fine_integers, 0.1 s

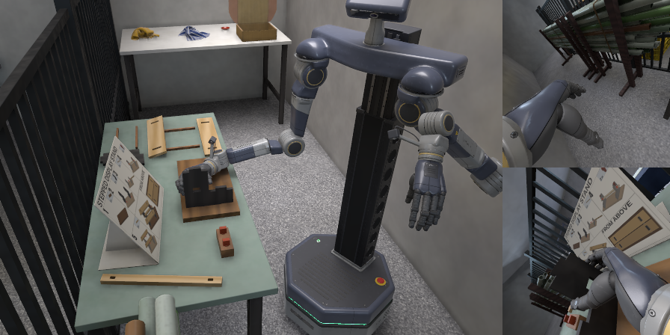R 589 -269 113, 51 85 12, 86 -51 1, 82, tips 15 -2 125, 21 94 126, 4 94 126, -12 94 122, -28 91 109. L 359 380 251, 13 -3 -99, -82 -56 -9, 96, tips 15 12 123, 21 -106 124, 4 -106 125, -13 -107 122, -28 -104 102. Base. Camera 1222 681 916, -58 -61 -55, -73 68 0
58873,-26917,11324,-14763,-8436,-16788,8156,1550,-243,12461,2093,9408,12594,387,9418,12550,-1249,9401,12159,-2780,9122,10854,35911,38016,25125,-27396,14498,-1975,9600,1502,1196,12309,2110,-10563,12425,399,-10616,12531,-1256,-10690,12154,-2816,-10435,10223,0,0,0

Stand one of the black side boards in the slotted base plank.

58880,-26984,11365,-14764,-8425,-16775,8625,1550,-543,12461,2093,9708,12594,387,9818,12550,-1249,9801,12159,-2780,9422,10754,35908,37998,25140,-27394,14497,-1976,9600,1501,1195,12310,2110,-10563,12425,399,-10616,12531,-1257,-10690,12154,-2816,-10435,10223,1,-21,0
